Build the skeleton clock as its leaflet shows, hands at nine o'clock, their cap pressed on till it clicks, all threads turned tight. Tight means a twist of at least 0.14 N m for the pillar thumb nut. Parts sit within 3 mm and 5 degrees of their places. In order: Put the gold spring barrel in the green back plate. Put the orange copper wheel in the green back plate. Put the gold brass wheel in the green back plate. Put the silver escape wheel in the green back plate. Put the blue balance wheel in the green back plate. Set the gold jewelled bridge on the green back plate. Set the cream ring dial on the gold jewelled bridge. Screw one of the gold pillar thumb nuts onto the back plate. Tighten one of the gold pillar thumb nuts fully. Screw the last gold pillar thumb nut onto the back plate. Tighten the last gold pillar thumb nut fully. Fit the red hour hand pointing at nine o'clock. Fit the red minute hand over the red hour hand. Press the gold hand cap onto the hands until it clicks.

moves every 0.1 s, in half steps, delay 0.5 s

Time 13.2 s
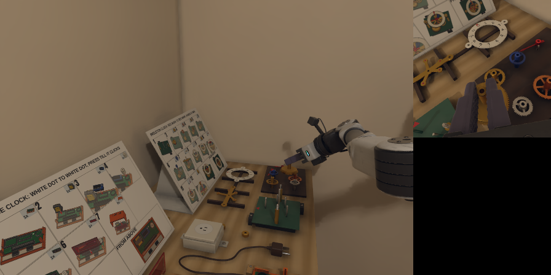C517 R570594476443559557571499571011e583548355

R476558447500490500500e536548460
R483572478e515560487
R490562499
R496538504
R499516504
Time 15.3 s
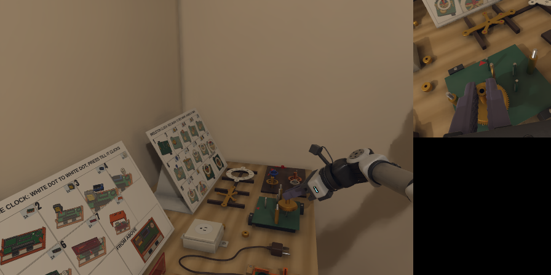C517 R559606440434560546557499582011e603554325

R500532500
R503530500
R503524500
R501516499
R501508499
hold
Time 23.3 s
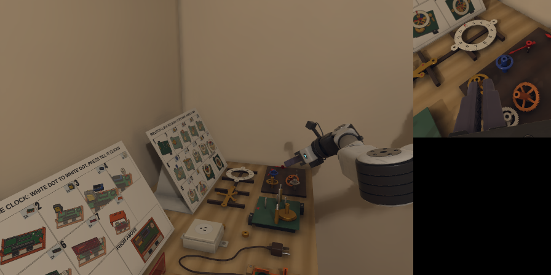C517 R572601488445560558572499569005e581557367

R523504502512472479500
R521506504512474479500
R521506504511474477500
R523506502512472476500
R523504502514472477500
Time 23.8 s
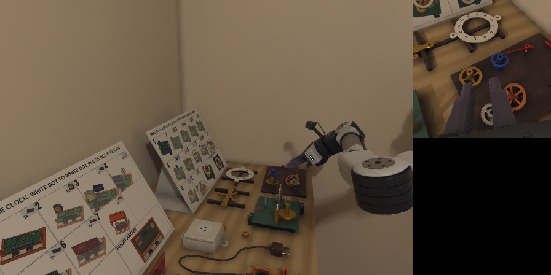C517 R576602488445564553558484580019e581564371

R524506504512474479500
R521506504511474477500
R521506504511474477500
R518504504510476481500
R511502503505486489500
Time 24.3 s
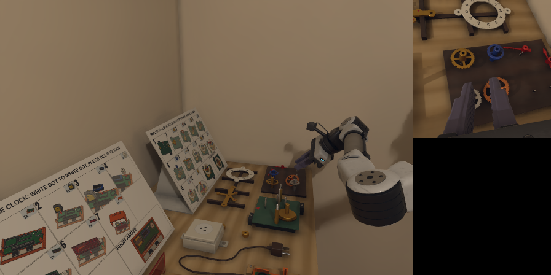C517 R582603489446570547532465588019e583574377

R504502501501494496500
hold
R500500500
R497502500
R486512506
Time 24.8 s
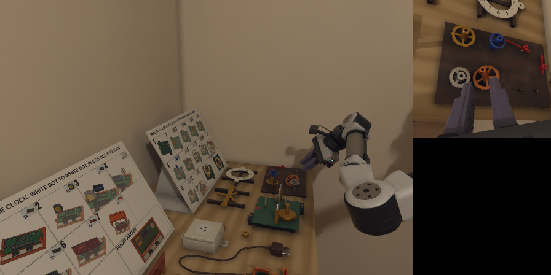C517 R588604490450576542503453588019e587583383

R475526515
R465538522
R459542525
R466538520501502501500
R481532517
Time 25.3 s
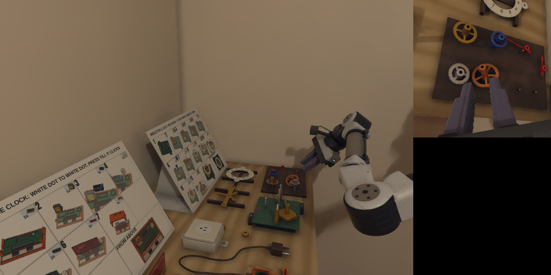C517 R588605490450577541499452588019e587583384

R490528516
R496524513
R499514507
hold
R500500500
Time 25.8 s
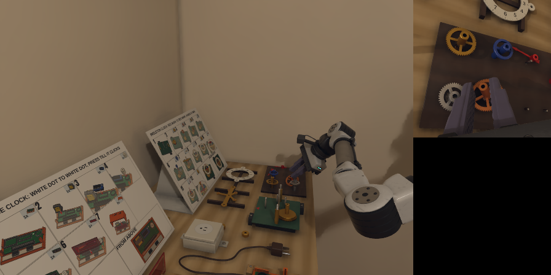C517 R579614496451576542500452588019e588585385

hold
hold
hold
R501500501
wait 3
R500500500500500500488
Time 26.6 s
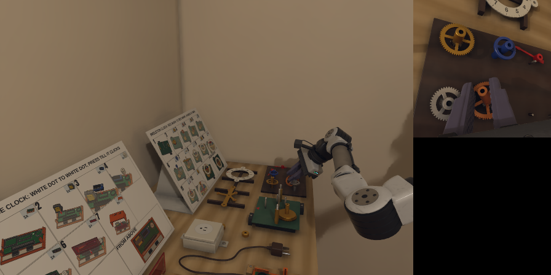C517 R578618498450576542500452588019e589587386

hold
hold
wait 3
R500490500
R500472500
R496452493499502501500
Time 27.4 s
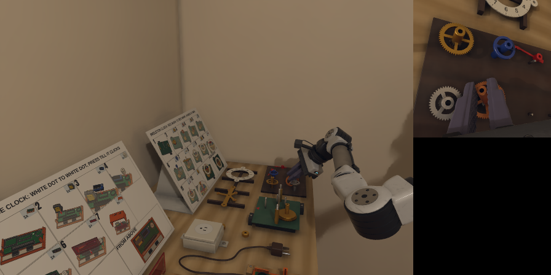C517 R579618498450576542500452588011e589587386

R488442483494504506500
R475444462490508513500
R461454440486514520500
R450462425482518524500
R450466419481520526500
R453466416482520527500
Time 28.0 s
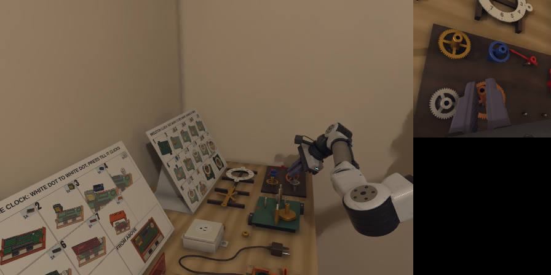C517 R578613497450576542501452588010e588585386

R456464413482518527500
R460464412482518527500
R466464409481518526500
R468464409481518526500
R471466411482518524500
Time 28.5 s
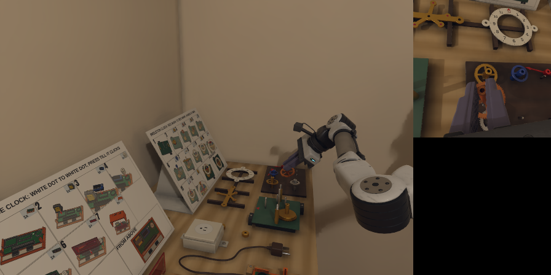C517 R567600480441571540523468592010e584571367

R477482428486514520500
R485506455492510511500
R493516479494504506500
R497510492
hold
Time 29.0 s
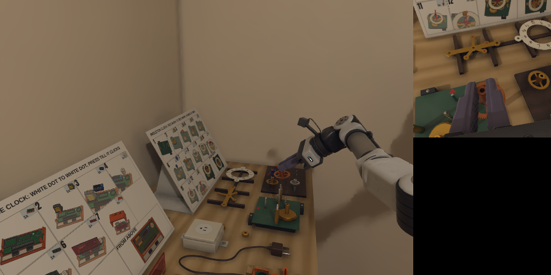C517 R559592459433563539542488590010e589560346

hold
hold
R501504501
R503508500
R501510499
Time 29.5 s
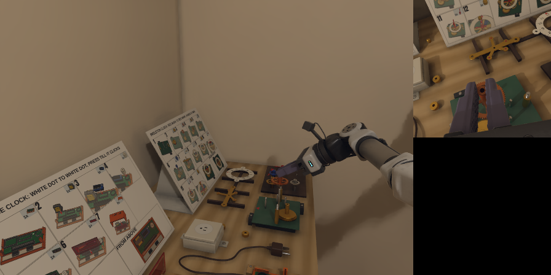C517 R555592448429558540549500587010e595555334

R501510499
R500512500
R500512500
hold
R500502500
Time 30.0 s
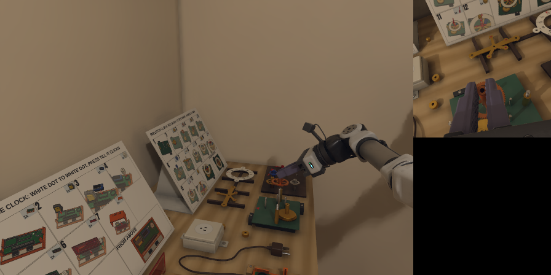C517 R555593448429558540549500587010e595556334

hold
hold
R500516500
R500532500
R500542500
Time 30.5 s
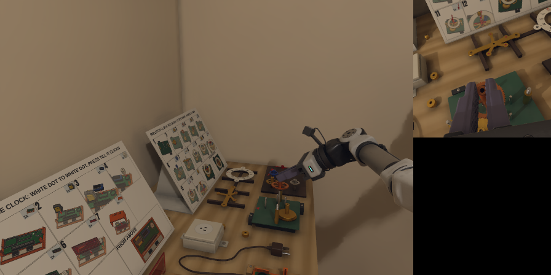C517 R555595448429558540549500587010e596557334

R501544499
R503544500
R503544500500502500500
R503538500
R503532500
R503524500
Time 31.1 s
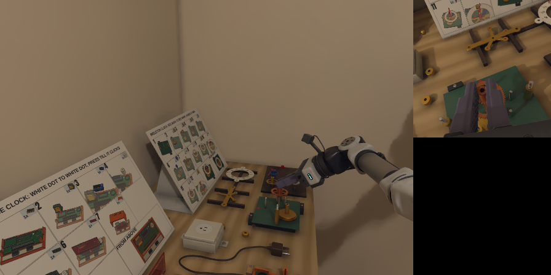C517 R555602448429558540549500587010e596561334

R503518500
R503510500
R503504500
hold
hold
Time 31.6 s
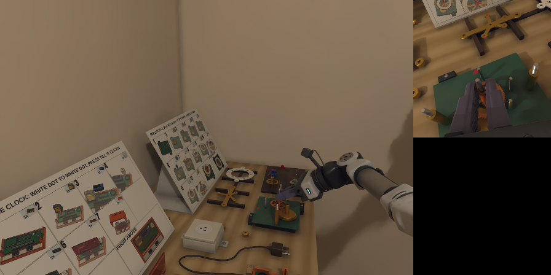C517 R555612448429558540549500587010e598566334

R503502500500500500514
hold
R501500501
R501500501500500497500
R500500500
hold
R499488499
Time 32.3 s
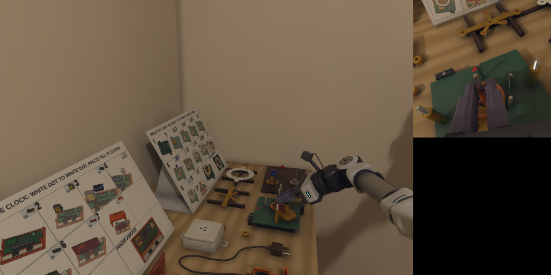C517 R555613448429558541549500587010e598568334

R500466500
R503440503
R503414508
R511422532500506500500e475460520
R524458570500516500500e464482549
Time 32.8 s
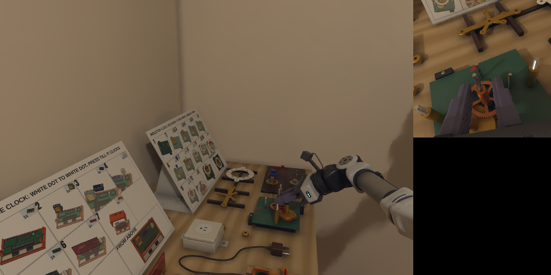C517 R555613448430558541549499587024e598568335

R534500597499520499500e456504572
R540528605499522499500e459520583
R544538601499522501500e468528580
R550538592499522501500e475528573
R544532575500518500500
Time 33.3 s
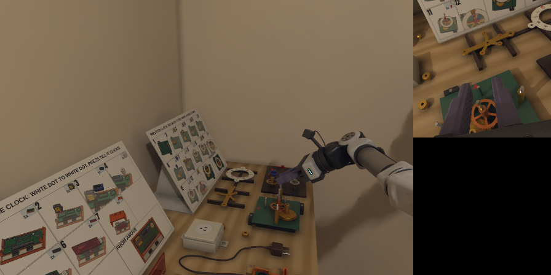C517 R557597452431558543552499585024e595559336

R534524554500514500500
R520514534500510500500
R509506514
hold
hold
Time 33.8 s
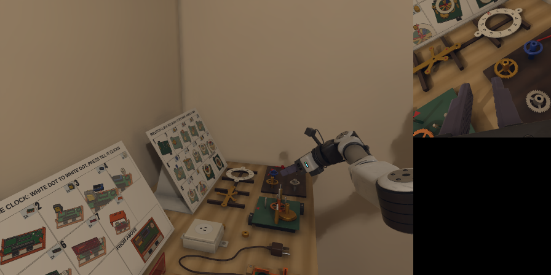C517 R568604478440559554567500574024e585563356

R488508513501500499503
R474516527
R463524539
R458526540499500499500
R467528535
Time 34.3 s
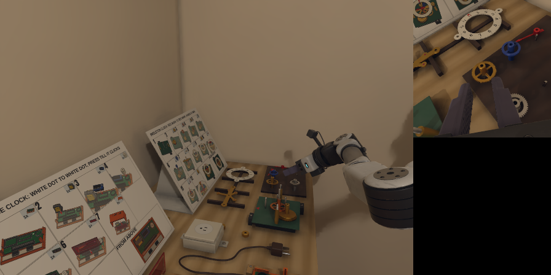C517 R572607484443559557571500570024e584565363

R476526525
R485526516
R489522512
R494514506
R499506501
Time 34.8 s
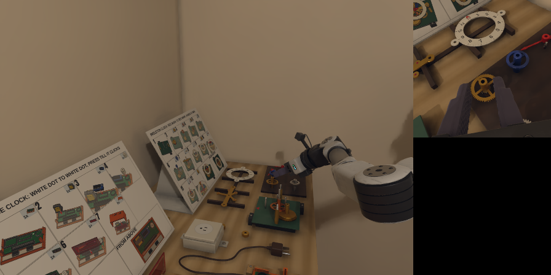C517 R564612492444560557571499570027e582566369

hold
hold
R500500500500500500480
hold
hold
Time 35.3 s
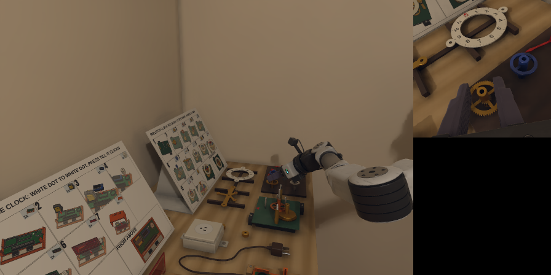C517 R561617495444560557571499570027e582569373

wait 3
R500496500
R500480500
R500460497500500500490
R498442484
R499434466501498499500
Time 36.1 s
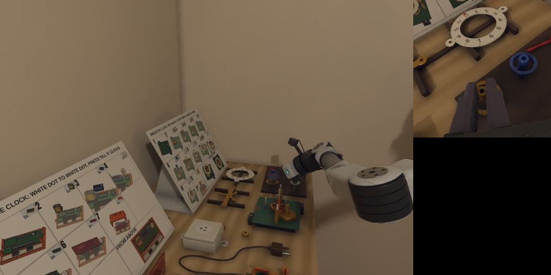C517 R561617495444560557571499570010e582569373

R500434436501494499500
R501440412500494500500
R499442400500494500500
R499444397500494500500e533468405
R499452394500492500500e542470402
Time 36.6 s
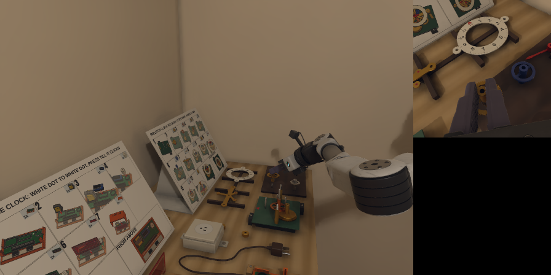C517 R561608493444560557571499570010e581565371

R501468395500492500500e549474406
R501512415e549500420
R502552441499496499500
R499566469
R500552489
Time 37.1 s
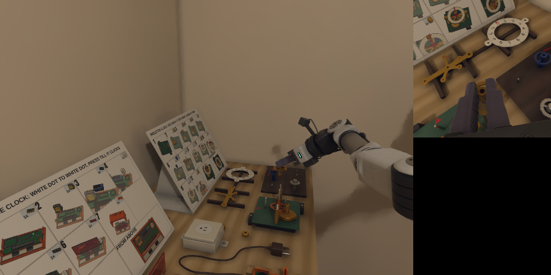C517 R561593469441560555567499574010e586555350

R500528497
hold
R500502500
hold
hold
